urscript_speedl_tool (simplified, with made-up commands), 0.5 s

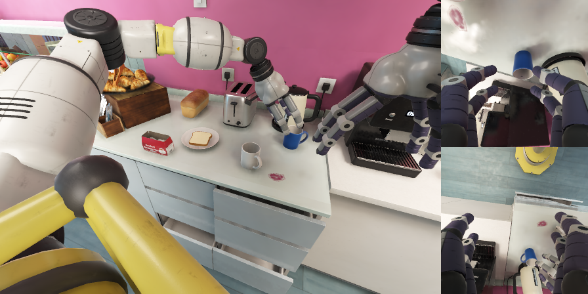R 387 293 378, 0 100 0, -98 0 22, 202, tips 29 -117 235, 29 116 235, -29 116 235, -29 -116 235. L 298 408 718, 56 83 -1, -6 5 100, 90, tips 29 58 235, 29 -58 235, -29 -58 234, -29 58 235. Camera 1470, 0 61 79, 100 0 0

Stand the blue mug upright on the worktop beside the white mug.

right: speedl(in_tool([0.000, 0.000, 0.000, 0.00, 0.00, 0.00]), a=5)
right: rq_move(0)
right: set_thumb([0.000, 0.000, 0.000])
right: set_index([0.000, 0.000, 0.000])
right: set_middle([0.000, 0.000, 0.000])
right: set_ring([0.000, 0.000, 0.000])
left: speedl(in_tool([-0.058, 0.058, 0.092, 0.09, -0.21, 0.21]), a=5)
left: rq_move(142)
left: set_thumb([0.000, 0.000, 0.000])
left: set_index([0.000, 0.000, 0.000])
left: set_middle([0.000, 0.000, 0.000])
left: set_ring([0.000, 0.000, 0.000])
